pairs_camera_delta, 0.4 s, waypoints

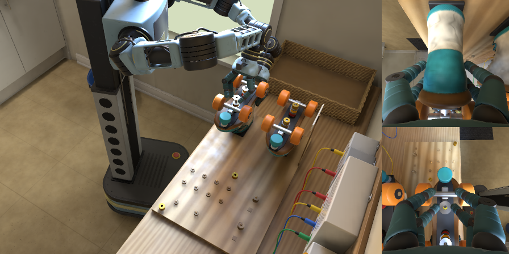R 152 -106 1219, -29 90 33, -86 -40 32, 34, tips 19 -25 131, 19 25 131, -19 18 133, -19 -19 134. L 221 -113 1391, -43 90 -4, 86 40 -32, 66, tips 19 41 131, 19 -41 131, -19 -42 131, -19 42 131. Base. Camera 1118, 2 -66 -75

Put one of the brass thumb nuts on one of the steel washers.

R: position x=+0 y=+6 z=+6 index index_x=+0 index_y=-1 index_z=+0 middle middle_x=+0 middle_y=-5 middle_z=-1 ring ring_x=+0 ring_y=+6 ring_z=-1 | L: rotation rx=+0.0 ry=+0.0 rz=+0.0 grip=-15 thumb thumb_x=+0 thumb_y=-29 thumb_z=-6 index index_x=+1 index_y=+43 index_z=-13 middle middle_x=+1 middle_y=+43 middle_z=-13 ring ring_x=+2 ring_y=-43 ring_z=-12 | base forward=+0 left=+0 turn_left=+0.0
